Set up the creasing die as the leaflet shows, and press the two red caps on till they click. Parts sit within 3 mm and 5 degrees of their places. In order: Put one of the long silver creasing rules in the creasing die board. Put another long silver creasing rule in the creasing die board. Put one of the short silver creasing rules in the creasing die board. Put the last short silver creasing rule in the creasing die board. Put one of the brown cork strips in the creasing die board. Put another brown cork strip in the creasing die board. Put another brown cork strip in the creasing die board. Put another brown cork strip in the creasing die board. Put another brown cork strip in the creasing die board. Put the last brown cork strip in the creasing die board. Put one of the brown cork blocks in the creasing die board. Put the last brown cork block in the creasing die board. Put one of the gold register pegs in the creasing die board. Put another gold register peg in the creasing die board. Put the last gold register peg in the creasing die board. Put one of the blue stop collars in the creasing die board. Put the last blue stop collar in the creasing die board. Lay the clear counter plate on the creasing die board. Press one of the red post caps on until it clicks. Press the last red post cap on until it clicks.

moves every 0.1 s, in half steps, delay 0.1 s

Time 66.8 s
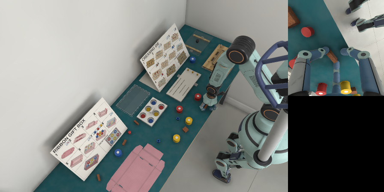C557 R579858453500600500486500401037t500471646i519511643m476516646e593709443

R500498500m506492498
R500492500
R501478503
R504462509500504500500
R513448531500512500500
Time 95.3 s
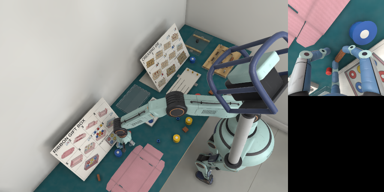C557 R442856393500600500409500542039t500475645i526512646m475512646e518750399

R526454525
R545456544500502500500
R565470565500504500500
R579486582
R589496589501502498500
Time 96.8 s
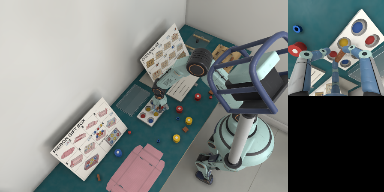C557 R503846453499600500413500549039t500475645i526512646m475512646e549711434

R591500590
R591500590501502498500
R590500592501504498500
R592500593501504498500
R590500592501504498500
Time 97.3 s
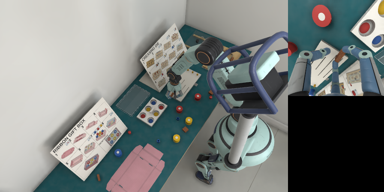C557 R528846478500600500414500552039t500475645i526512646m475512646e561709447

R591500590
R591502590501504498500
R590500592
R590500592503504499500
R591500590
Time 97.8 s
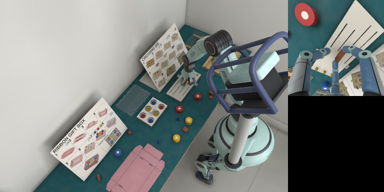C557 R552846502500600499416500554039t500475645i526512646m475512646e574711460

R591500590501504498500
R589500589
R590500592501504498500
R590500592
R593502591501502498500
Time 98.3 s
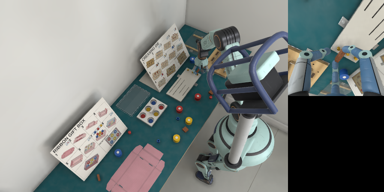C557 R577846527500600499418500557039t500475645i526512646m475512646e587718472

R593502591501504498500
R589502589
R580504580502504501500
R571508568
R551514549
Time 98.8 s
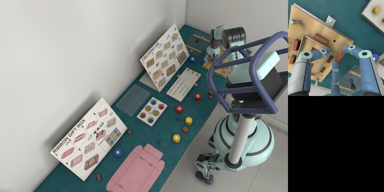C557 R601847550499600499419500559039t500475645i526512646m475512646e601731483

R528516528
R510512512
R501506503501502498500
hold
R500500500
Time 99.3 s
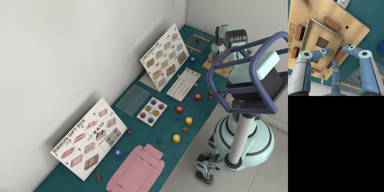C557 R606850556500600500420500560039t500475645i526512646m475512646e603736486

hold
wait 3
R499504502
R499508502
R499508502
R499508502
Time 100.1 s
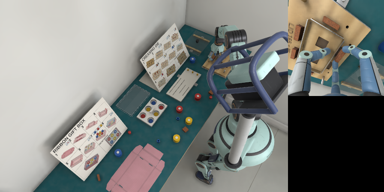C557 R606851556500600500420500560039t500475645i526512646m475512646e602737486

R500510500
R500512500
R500512500
R500510500
R500508500
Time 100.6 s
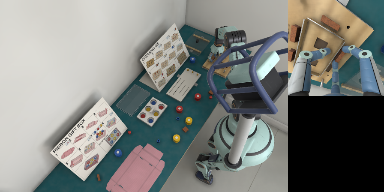C557 R606854556500600500420500560039t500475645i526512646m475512646e602738487

R500506500
Ri493499498
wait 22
R500502500
R500500500t500499500i495500499m505500499
Rt500495501i499503500m500503500
Rt500491502i503505501m497505501
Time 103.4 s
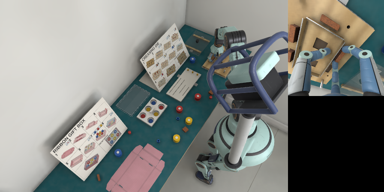C557 R606854556500600500420500560039t500474645i526512646m474512646e603739487

Ri504505501m496505501
Ri504505501m496504501
Rm496503501
Ri503503501
R500500500m497503501
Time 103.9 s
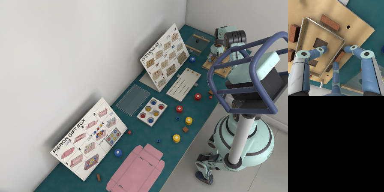C557 R606854556500600500420500560052t500466647i530517646m471517647e603739487

R498494499m498502500
R498478499
R497458496t500498500i501500500
R488434485500498500500m500499500
R473418470500494500500i500499500
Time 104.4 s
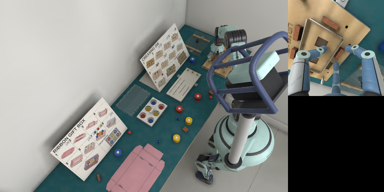C557 R605848555500600500420500560056t500465647i532519647m468519647e602732484

R452414448500492500500
R435420426500490500500
R423442413498488499500
R418464410498486499500
R415484407497486501500
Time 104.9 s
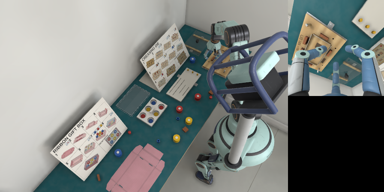C557 R590828538500600501415500552056t500464647i532518647m469518647e592711467

R415496407497486501500
R414500406497486501500
R415500407498488499500
R415500404500488500500
R416500405499486502500
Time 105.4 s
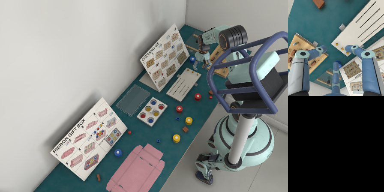C557 R567827513501600501409500541056t500464647i532518647m469518647e583701452

R415500407497486501500
R415502408497486501500
R415502407499486502500
R415500407499486502500
R415500407497488501500
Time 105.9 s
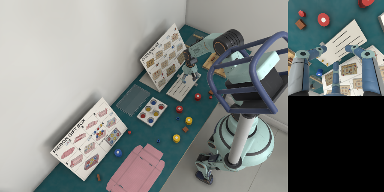C557 R544827487501600501404500529056t500464647i532518647m469518647e575697439

R415500407497488501500
R415500408499486502500
R415500408499486502500
R414500406497486501500
R414500406497486501500
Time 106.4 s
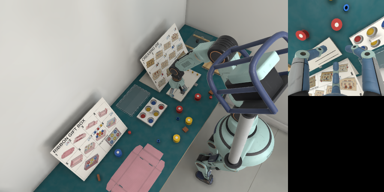C557 R521827462501600501401501517056t500464647i532518647m469518647e566697429

R415500408499486502500
R415502408499486502500
R414502406497488501500
R414500406497488501500
R413500407499486502500
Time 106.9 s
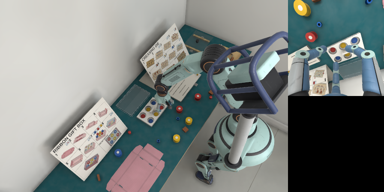C557 R498827436501600501400501504056t500464647i532518647m469518647e554701419

R415500408499486502500
R415500407497486501500
R415500407497486501500
R415502407499488502500
R417502408499488502500
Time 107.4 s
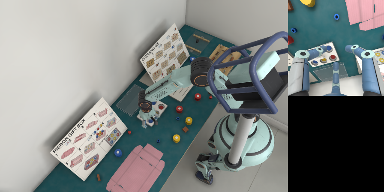C557 R475827411501600501400501491056t500464647i532518647m469518647e541711408

R415500407499486502500
R415500407499486502500
R416500409499486502500
R423500415499488502500
R439502430499490502500
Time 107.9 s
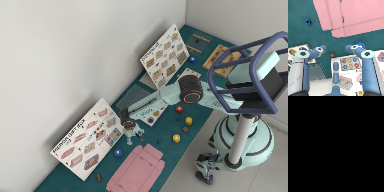C557 R453827386501600501402501479056t500464647i532518647m469518647e528727396

R456502450499492502500
R475500474
R489500490
R496498498
hold
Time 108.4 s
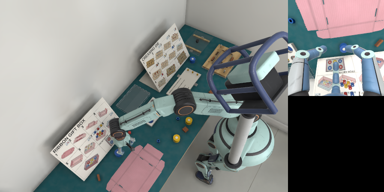C557 R444827376500600500403500475056t500464647i532518647m469518647e525734391

hold
hold
B500501500
B501505500
B502510500
B503516500
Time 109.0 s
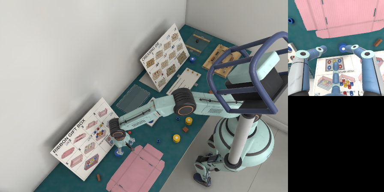C557 R443826375500600500403500475056t500464647i532518647m469518647e523734390

B504521500
B505525500
B505529500
R498502499 B506532500
B506535500
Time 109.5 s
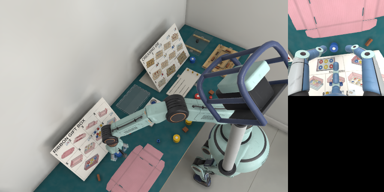C557 R432827365500600500403500475056t500464647i532518647m469518647e513734380

B507536500
B507536500
B507536501
B506535501
B506533500
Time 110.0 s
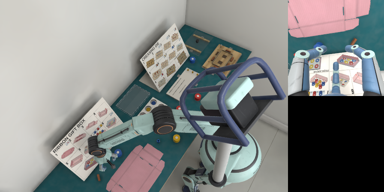C557 R417827351500600500403500474056t500464647i532518647m469518647e498734366

B506530500
B505527500
B504523500
B503518500
B503513500
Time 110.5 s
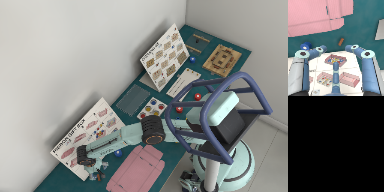C557 R407827341500600500403500474056t500464647i532518647m469518647e488734357

B502508500
hold
hold
hold
hold
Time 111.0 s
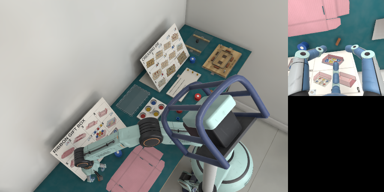C557 R406827340500600500403500474056t500464647i532518647m469518647e486734356

hold
R500502500
R500506500500498500500
R501524503500492500500
R501542503500486500500
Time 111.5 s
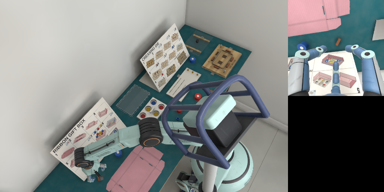C557 R406829340500600500404500472056t500464647i532518647m469518647e486735356

R499564502500486500500
R499576502500490500500
R499570502
R500552500
R500530500
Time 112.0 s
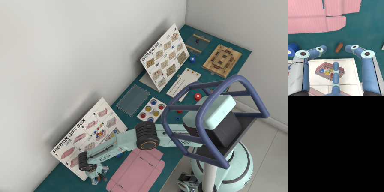C557 R406846341500600500406500465056t500464647i532518647m469518647e482744355

R500512500
hold
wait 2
R500502500
R500506500
R500520500
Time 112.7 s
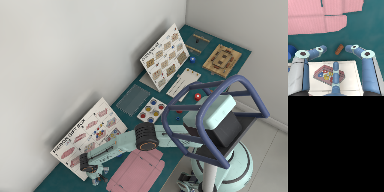C557 R406848341500600500406500465056t500464647i532518647m469518647e482745355

R500534500
R502542501
R500538500t500506500i494497500m506497500
R500526500t500512500i488494500m511494500
R500512500t500509500i492496500m508496500
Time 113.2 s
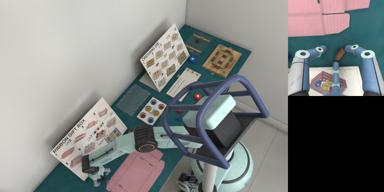C557 R406857341500600500406500465050t500467647i529516647m471517647e480751355

Rt500503499i495497498m505498498
Rt500502498i492496496m508497496
hold
Rm508497497
hold
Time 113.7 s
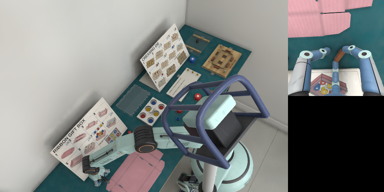C557 R406858341500600500406500465039t500475645i526512646m474512646e480751355

hold
hold
hold
R500498500
R500494500
R504478502
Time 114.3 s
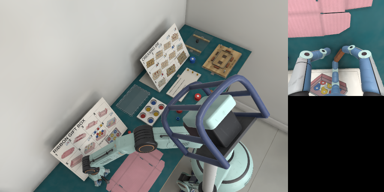C557 R406857341500600500406500465038t500475645i526511646m474512646e480751355

R507460508
R518436525500504500500
R533418544500508500500
R551408567500512500500
R564412585501514498500
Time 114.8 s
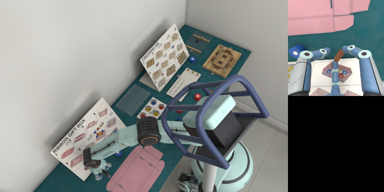C557 R413839350499600500405499470038t500475645i526511646m474512646e487731361

R572426596501516498500
R577446599499516497500
R576470598499516497500
R575488599501518498500
R576496600501518498500
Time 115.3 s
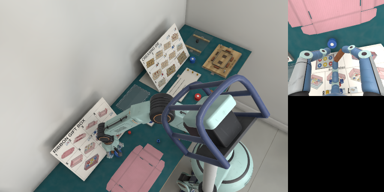C557 R433827376499600500401499485038t500475645i526511646m474512646e503711374

R577498599501516498500
R576500598501516498500
R575502599501518498500
R575500599501518498500
R575500599501516498500
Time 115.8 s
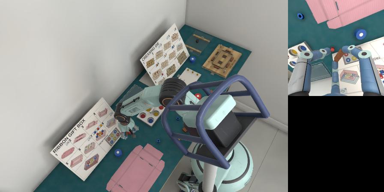C557 R454827403500600500400500501038t500475645i526511646m474512646e514703386

R576500598501516498500
R576500598501516498500
R575498599503516499500
R576500600501518498500
R576500598501518498500
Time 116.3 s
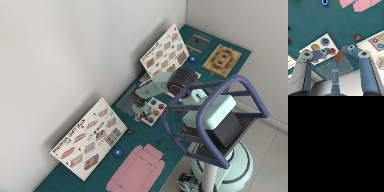C557 R474827430500600500401500516038t500475645i526511646m474512646e524700397

R577500599501516498500
R576500598503516499500
R574500597503516499500
R575500599501516498500
R575500599501516498500
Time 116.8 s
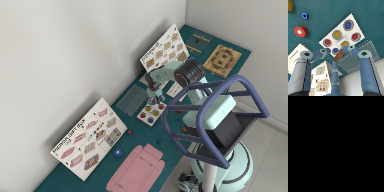C557 R495826456500600500405500531038t500475645i526511646m474512646e532702408

R575500599501518498500
R576500598501518498500
R576500598503516499500
R576500598503516499500
R574500597503516499500
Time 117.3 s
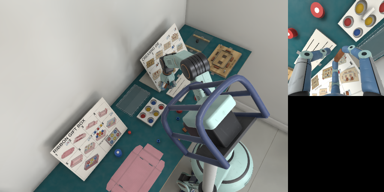C557 R515826483500600500411500546038t500475645i526511646m474512646e540707422

R573500599500516500500
R573500594500516500500
R570500590501516498500
R555500571503512499500
R537500551503508499500
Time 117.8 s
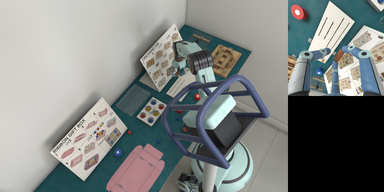C557 R534826507500600499418500558038t500475645i526511646m474512646e548717435

R521500529
R508500511501502498500
R501500503
hold
hold
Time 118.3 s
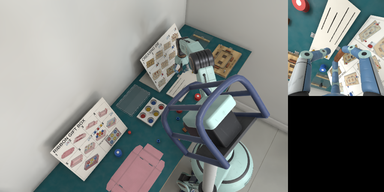C557 R537826511500600500420500560038t500475645i526511646m474512646e549720437

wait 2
B500499500
B499498500
B499497500
B499495500
B498494500
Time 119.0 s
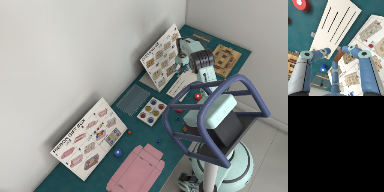C557 R538826512501600500420500560038t500475645i526511646m474512646e550719438

B498493500
B497492500
B497491500
B497490500
B497490500
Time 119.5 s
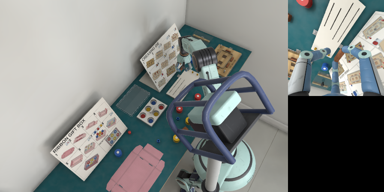C557 R542826515501600500420500560038t500475645i526511646m474512646e554719441

B497490500
B497491500
B497491500
B498492500
B498493500
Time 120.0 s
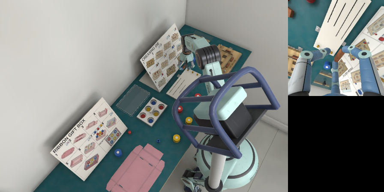C557 R546826518500600500420500560038t500475645i526511646m474512646e558719444

B498494500
B499496500
B499497500
hold
hold
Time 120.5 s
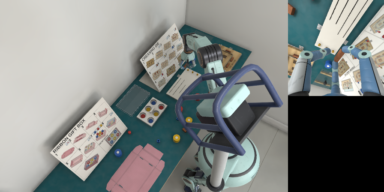C557 R548827519501600500420500560038t500475645i526511646m474512646e560719445

B500499500
B499497500
B498495500
B498493500
B498492500
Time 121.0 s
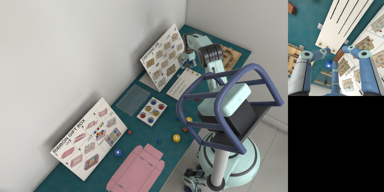C557 R549826521501600500420500560038t500475645i526511646m474512646e562719447

B498492500
B497491500
B497490500
B497490500
B497491500
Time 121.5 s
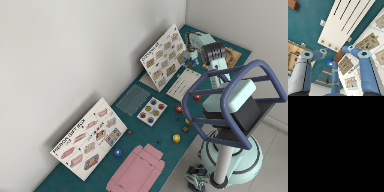C557 R554826524500600500420500560038t500475645i526511646m474512646e566719450

B497491500
B497491499
B498492499
B498493500
B498494501
